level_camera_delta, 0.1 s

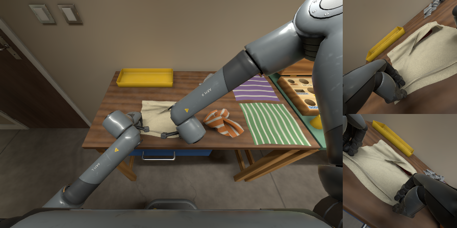R 44 550 320, 0 100 0, -1 0 100, 9, tips 16 27 124, 24 51 125, 6 52 125, -13 52 121. L -158 550 343, 1 100 0, 0 0 -100, 11, tips 16 -27 125, 24 -54 126, 6 -55 125, -13 -56 121. Base. Head 0 52. Camera 1417, 0 79 62, 100 0 0

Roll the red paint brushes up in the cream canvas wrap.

R500504504501500500491t501510499i500497499m500495500r500496500 L499506502500500500489t501490499i499507498m500506500r500505500 B500500500 E501500
